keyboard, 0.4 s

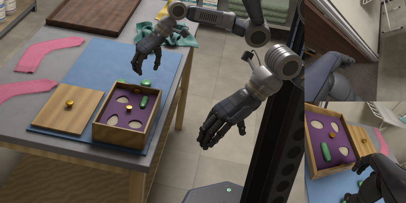R 59 903 1503, 1 100 0, -86 1 -50, 53, tips 15 13 125, 23 80 126, 6 81 126, -10 41 66, -22 39 60. L 238 741 939, 0 100 0, 93 0 37, 96, tips 15 12 123, 21 -106 124, 4 -106 125, -13 -107 122, -28 -104 102. Base. Camera 1025, 5 57 82, 100 -8 0

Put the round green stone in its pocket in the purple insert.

R> d2 f33 w57 q21
